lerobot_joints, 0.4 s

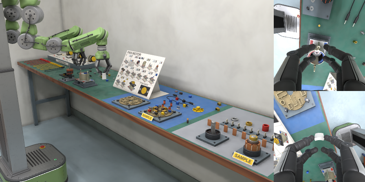R joints 36 -18 85 42 126 138 -70, 419 -446 176, 0 -1 -100, -94 33 0, 23, tips 19 -20 147, 18 20 147, -18 11 144, -18 -12 144. L joints -29 -8 70 48 53 -139 -89, 470 -20 159, 1 -1 -100, 99 16 1, 20, tips 19 18 147, 18 -18 147, -18 -18 147, -18 18 146. Torso joints 753. Base. Camera -586 -2053 641, 60 74 -30, 78 -63 -2
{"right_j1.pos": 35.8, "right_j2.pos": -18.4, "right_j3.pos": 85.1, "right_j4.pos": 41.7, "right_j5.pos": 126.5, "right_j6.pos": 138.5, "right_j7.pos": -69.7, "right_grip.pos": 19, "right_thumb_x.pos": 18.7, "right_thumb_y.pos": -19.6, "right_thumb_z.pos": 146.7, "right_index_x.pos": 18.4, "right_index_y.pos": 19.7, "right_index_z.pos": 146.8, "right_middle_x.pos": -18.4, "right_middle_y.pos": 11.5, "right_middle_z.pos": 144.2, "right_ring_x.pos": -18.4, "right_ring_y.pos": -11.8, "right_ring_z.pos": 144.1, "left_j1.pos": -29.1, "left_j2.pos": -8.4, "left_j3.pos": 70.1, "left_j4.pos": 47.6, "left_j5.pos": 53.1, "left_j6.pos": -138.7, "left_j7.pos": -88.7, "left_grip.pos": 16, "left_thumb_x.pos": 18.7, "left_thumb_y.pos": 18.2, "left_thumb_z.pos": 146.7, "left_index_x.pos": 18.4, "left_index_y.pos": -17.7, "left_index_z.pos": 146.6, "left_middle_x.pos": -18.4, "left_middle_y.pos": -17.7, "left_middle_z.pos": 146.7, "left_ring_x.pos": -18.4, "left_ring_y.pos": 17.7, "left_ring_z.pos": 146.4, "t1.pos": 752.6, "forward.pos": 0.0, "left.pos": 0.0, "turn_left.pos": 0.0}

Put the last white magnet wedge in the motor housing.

{"right_j1.pos": 20.3, "right_j2.pos": -26.3, "right_j3.pos": 86.5, "right_j4.pos": 50.9, "right_j5.pos": 122.6, "right_j6.pos": 144.4, "right_j7.pos": -65.4, "right_grip.pos": 7, "right_thumb_x.pos": 18.7, "right_thumb_y.pos": -13.5, "right_thumb_z.pos": 144.5, "right_index_x.pos": 18.4, "right_index_y.pos": 8.8, "right_index_z.pos": 143.3, "right_middle_x.pos": -18.4, "right_middle_y.pos": 11.1, "right_middle_z.pos": 144.1, "right_ring_x.pos": -18.4, "right_ring_y.pos": -11.5, "right_ring_z.pos": 144.0, "left_j1.pos": -15.7, "left_j2.pos": -18.9, "left_j3.pos": 76.9, "left_j4.pos": 53.3, "left_j5.pos": 56.5, "left_j6.pos": -143.0, "left_j7.pos": -85.5, "left_grip.pos": 16, "left_thumb_x.pos": 18.7, "left_thumb_y.pos": 18.3, "left_thumb_z.pos": 146.7, "left_index_x.pos": 18.4, "left_index_y.pos": -17.9, "left_index_z.pos": 146.6, "left_middle_x.pos": -18.4, "left_middle_y.pos": -18.0, "left_middle_z.pos": 146.6, "left_ring_x.pos": -18.4, "left_ring_y.pos": 18.0, "left_ring_z.pos": 146.3, "t1.pos": 752.2, "forward.pos": -0.1, "left.pos": 0.1, "turn_left.pos": 0.0}
